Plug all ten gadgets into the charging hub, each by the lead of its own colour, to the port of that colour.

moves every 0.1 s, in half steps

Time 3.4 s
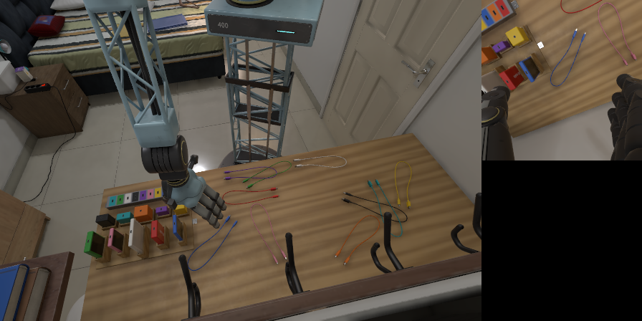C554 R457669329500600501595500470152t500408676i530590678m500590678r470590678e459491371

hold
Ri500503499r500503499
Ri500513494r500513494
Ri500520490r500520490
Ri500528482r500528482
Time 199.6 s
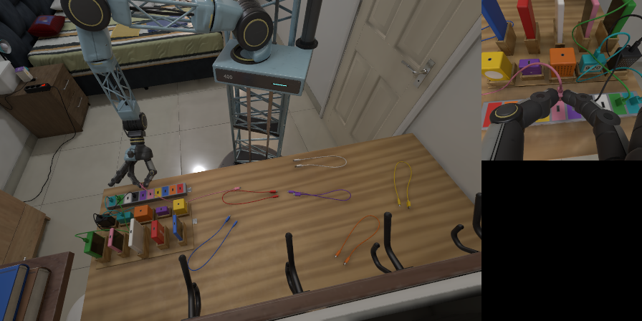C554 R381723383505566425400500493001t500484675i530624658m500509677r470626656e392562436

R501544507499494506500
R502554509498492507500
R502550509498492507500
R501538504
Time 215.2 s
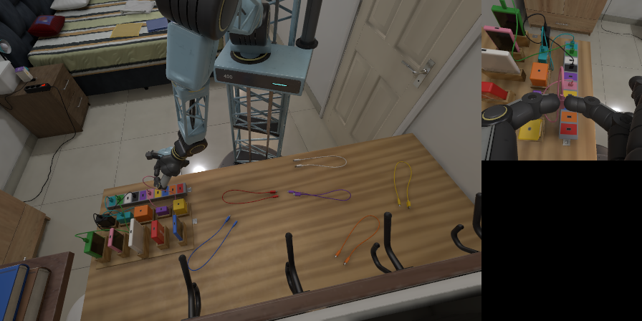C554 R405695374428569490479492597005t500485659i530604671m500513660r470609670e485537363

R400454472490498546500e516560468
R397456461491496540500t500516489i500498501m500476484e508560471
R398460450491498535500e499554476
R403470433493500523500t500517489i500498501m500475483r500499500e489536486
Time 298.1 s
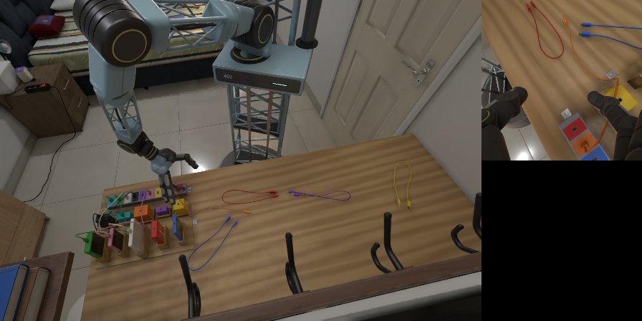C554 R434717386559580491462518409089t500436676i530625657m500549678r470625657e436555376

R540500477516442508500t500510500m500488487
R540498477515444509500t500510500m500490485
R538498478514444512500t500510500m500490490e622506436
R538500478513442513500t500510496m500490495e629506441
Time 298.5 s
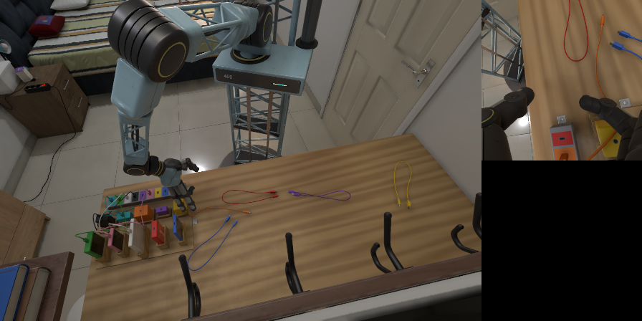C554 R442717382550583524500527404064t500447676i530625657m500534662r470625657e459556362

R541500478510442513500t500511491m500490499e629504451
R541500481508442514500t500511486m500494499e633504460
R539498482507442515500t500511485m500494499e635502469
R542500483505442516500t500510490m500496500e638502476
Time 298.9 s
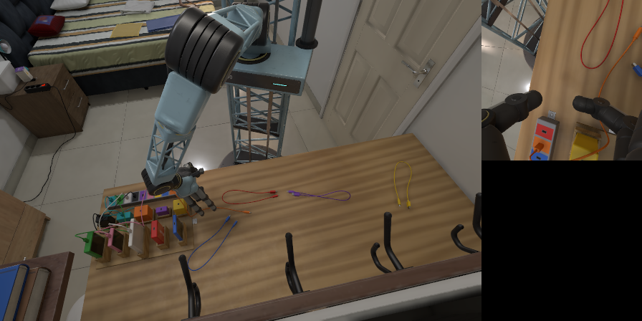C554 R449717378527585546537534414040t500461663i530625657m500525660r470625657e487557354

R541500484503444518500t500508494e637502485
R539500485502444516500t500507498e636502493
R539500485501442514500t500506500e635500502
R541500488499442516500t500505501e637502510
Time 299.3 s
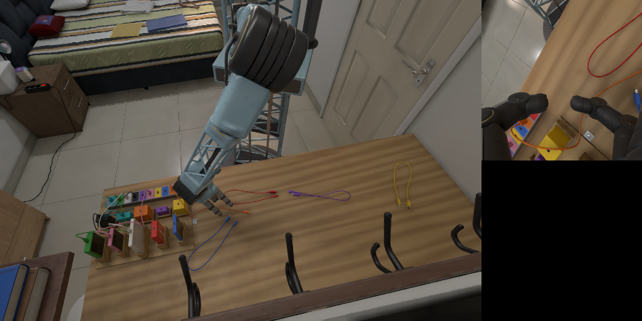C554 R457717375496586552565541437028t500470657i530625657m500522660r470625657e515557353

R541500488497442515500t500501501m500499500e636500519
R539498488495442514500t500503499i500498501m500494497r500497503e634500526
R537498489494442512500t500501500i500500499m500500499r500500501
R538500491493442513500i500501499
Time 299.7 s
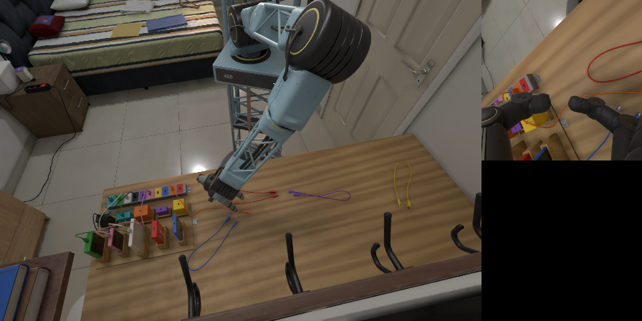C554 R464716371467585541582547468022t500473657i530623658m500519659r470624658e542556358

R538500491491442512500t500504499i500499501m500497499r500499501
R537500492490442510500t500503500i500501500m500502501r500500499
R535500493490444503500r500501499
R534500491489444496500r500502498
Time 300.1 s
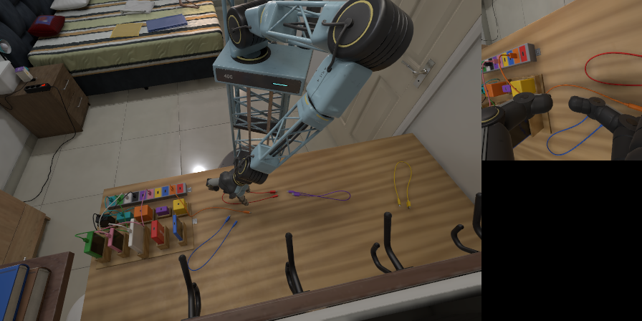C554 R472716368450585516586551501021t500476657i530625657m500520659r470622660e563556367

R534498489490444490500r500504496
R534498489490444487500
R534498489494444482500
R530496487497446477500r500503498e414450480
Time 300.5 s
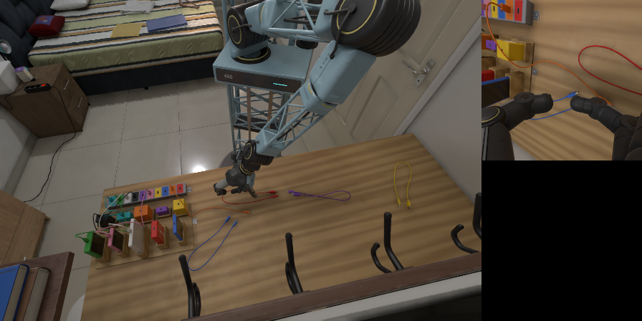C554 R480716365457590491583544535023t500476658i530625657m500522660r470622660e561550368

R529496485502448473500e382444475
R528496484505448471500r500503497
R528498484506452472500r500501499
R526498485509460475500
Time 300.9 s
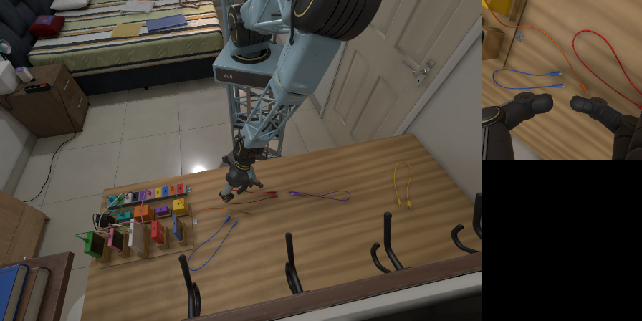C554 R487716362480596482570527566022t500476657i530625657m500522660r470625657e538539364

R525498486512464476500
R523500484513466477500
R521502484513468480500e378476503
R522502483514470482500e384484507
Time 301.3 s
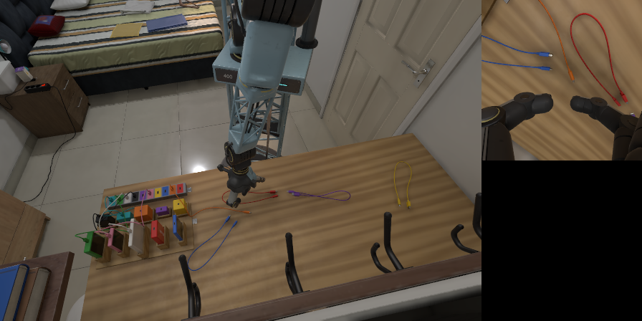C554 R494716359499599488553510584022t500476657i530625657m500522660r470624657e514533363

R521502484511474484500e391492506
R513504487509480488500e402498505
R513508490508482491500e405506505
R514508489508484491500e395512508
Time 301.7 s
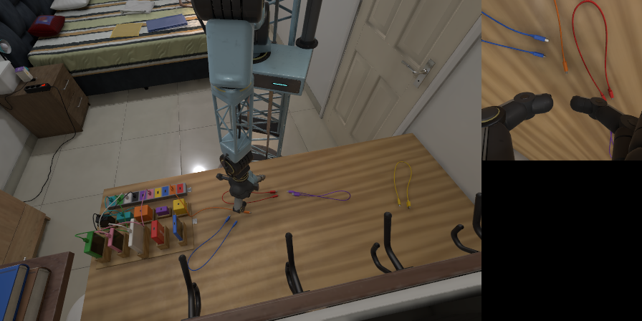C554 R499717357509600497538500593022t500476657i530625657m500522660r470624657e495532364

R510514490505488494500e423520502
R505524494e470528490
R506524498
hold
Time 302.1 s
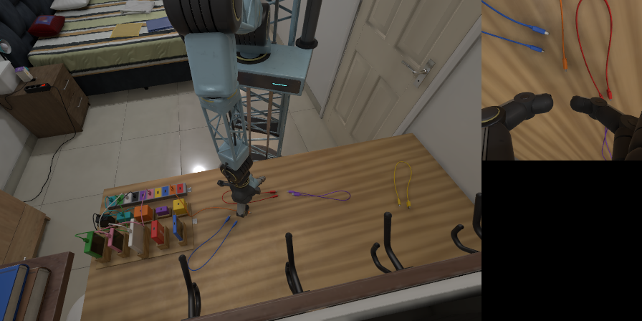C554 R501721355512599500533496594022t500476657i530625657m500522660r470624657e487537363

hold
hold
R496530505500494500500
R490562510500488500500
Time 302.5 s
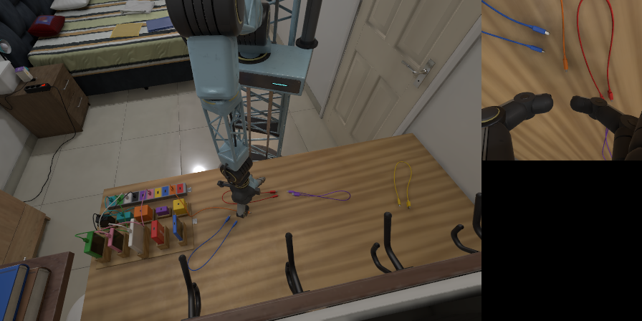C554 R501724356512599500531496595022t500476657i530625657m500522660r470624657e488539361

R484590515500480500500
R483604518500476500500
R485596514500482500500
R492578506498488501500
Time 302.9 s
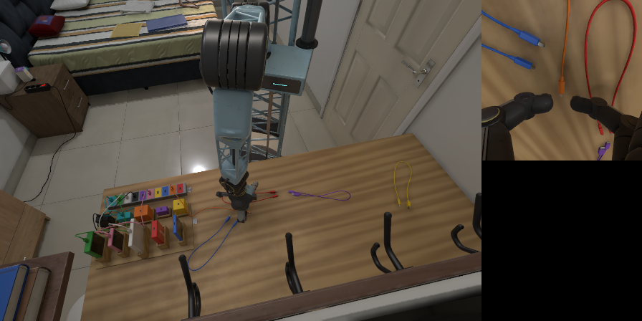C554 R497744359513599502517496598022t500476657i530625657m500522660r470624657e498560352

R497554502e527558482
R500534503e513536490
R500516500e509518495
R500504500e509506498
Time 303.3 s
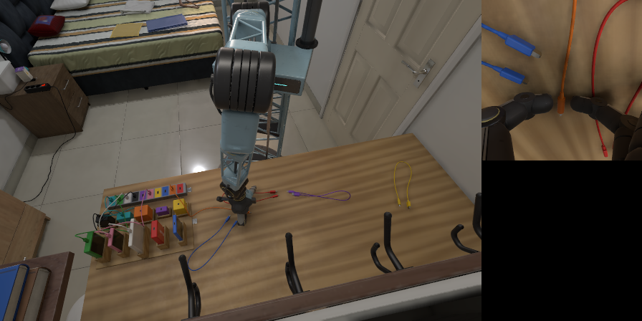C554 R497753359512599502515496599022t500476657i530625657m500522660r470624657e501569349

R500500500500500500500e504500499
Re500500500
R500500500
Rt500499501
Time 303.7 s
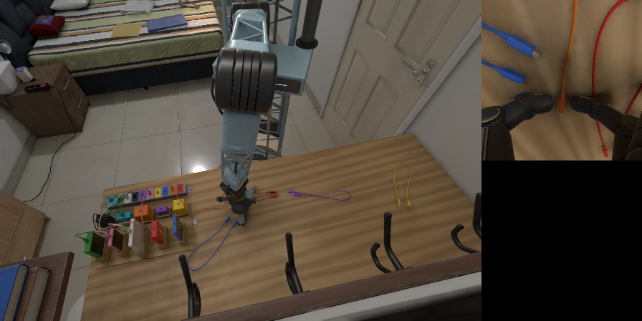C554 R497753359512599502515496599022t500476657i530625657m500522660r470624657e502569349

R500502500
R500506500
hold
Rt500499502
hold
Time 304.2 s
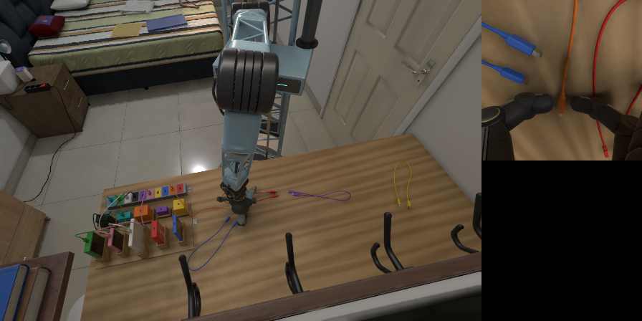C554 R497753359512599501515497599022t500477657i530625657m500522660r470624657e502569349

hold
Rt500501502m500497501
Rt500504501m500496501
Rm500496501
Rm500495500
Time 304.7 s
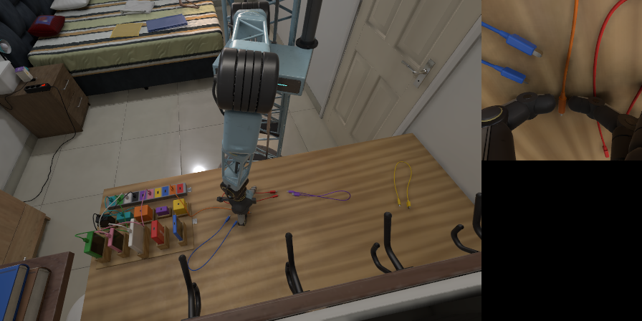C554 R497753359512599501515497599015t500480657i530625657m500518660r470624657e503569349

Rt500503500m500495500
Rt500503501
Rm500496501
Rt500503501m500496501
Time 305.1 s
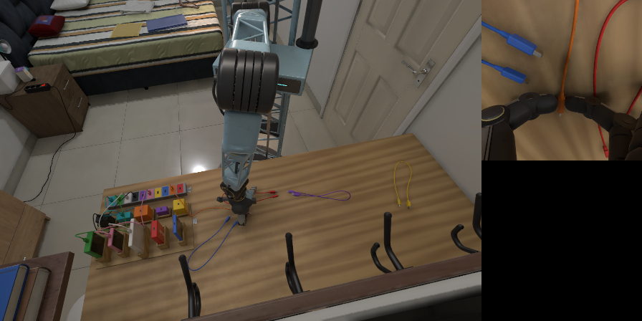C554 R497753359512599501515497599008t500483657i530625657m500514660r470624657e503569349

Rt500503501m500496501
Rt500500501m500501500
Rt500505497i500498501m500490494r500497502
Rt500512492i500495504m500479486r500493506
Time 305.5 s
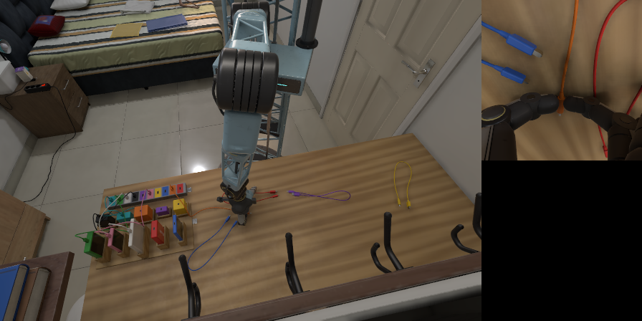C554 R497753359512599502515497599004t500484657i530623658m500511659r470623659e502569349

Rt500518488i500493506m500470478r500493506
Rt500515491i500492506m500474482r500492506
R498500501t500517490i500492506m500473481r500492506
R500496500i500492506m500472481r500492506
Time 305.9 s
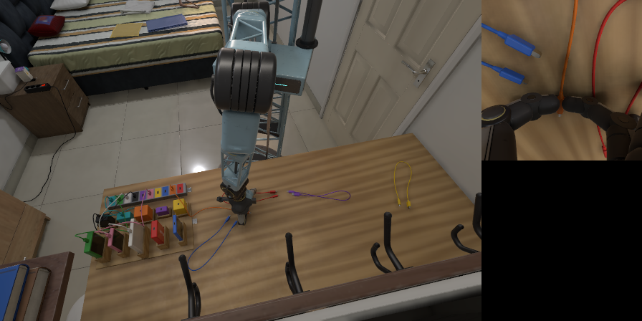C554 R497753360512599502515496599002t500485656i530618662m500510659r470613666e501569349

R500492500t500518489i500492506m500471479r500492505
R500488500t500519488i500492506m500470478r500492505
R500488500i500492505r500492505
R500492500i500492505m500469477r500492505
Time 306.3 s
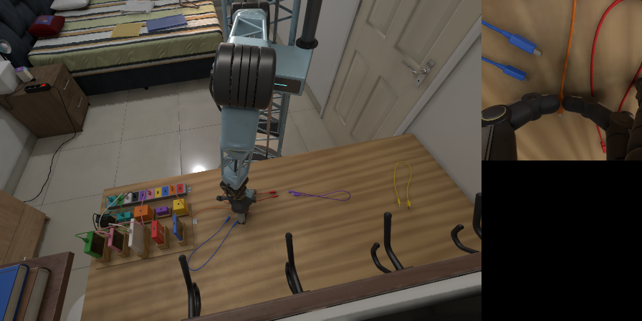C554 R497751359512599502515496599002t500485657i530609668m500510660r470604672e501567349

Rt500519488i500492505r500492504
Ri500492505r500495502
Ri500492505r500497501
Rt500520487i500492505r500496501
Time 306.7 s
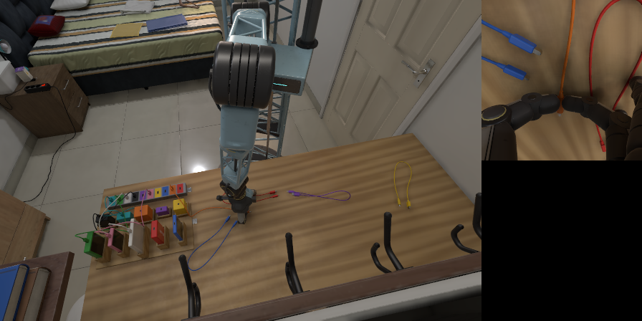C554 R497750360512599502515496599001t500485657i530605671m500510660r470598675e501566350

hold
hold
Ri500495502
hold
hold
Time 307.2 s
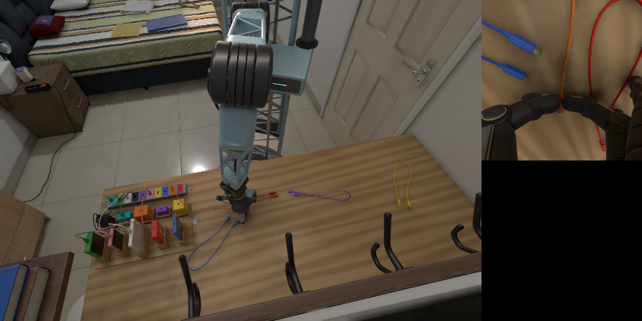C554 R497750360512599503515496599001t500485657i530603672m500510660r470594676e500566350

Ri500493504
R497492500i500492504
R494472499
R484454502498504501500
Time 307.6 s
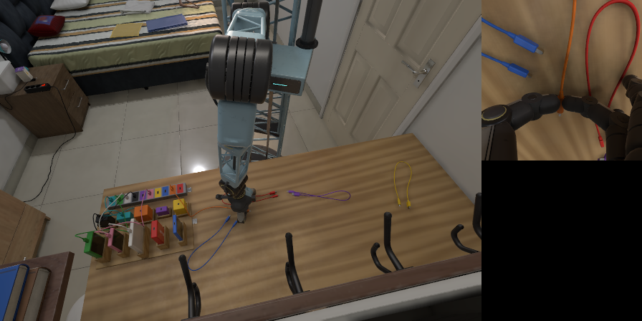C554 R496746359512599502515496599001t500485657i530596675m500510660r470594676e500564350

R465440504501514504500
R451436508502526509500
R439440507504540515500
R438448508508550517500
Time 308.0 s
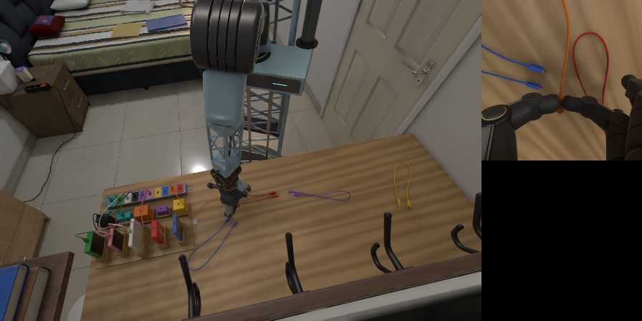C554 R485733361504600502538497592001t500486657i530596676m500510660r470594676e495550355

R439454507511554517500
R435458505511554517500
R440460504512552516500
R444464503514552515500
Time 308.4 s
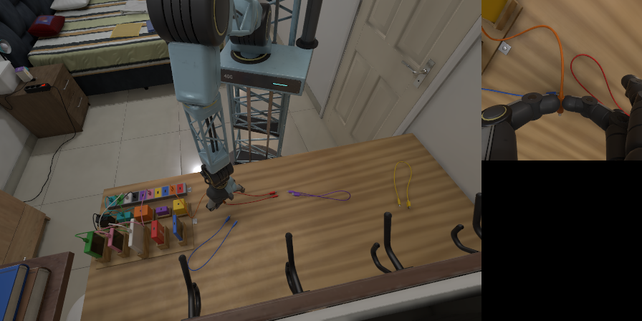C554 R472724362494599511572497569001t500486657i530596676m500510660r470594676e479540362

R442466504515554513500
R444468503517556512500
R446470502519554508500
R446472502519554505500e432500530
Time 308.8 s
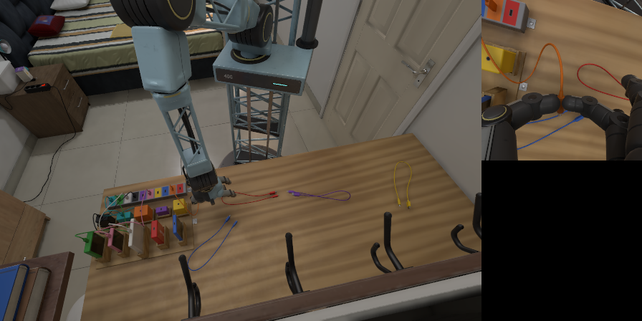C554 R459717363494596526594497534001t500486657i530596676m500510660r470594676e462537370

R444472503519554505500e442504527
R448472502521554504500e442508527
R447472503521554501500e440512527
R445472504520554500500
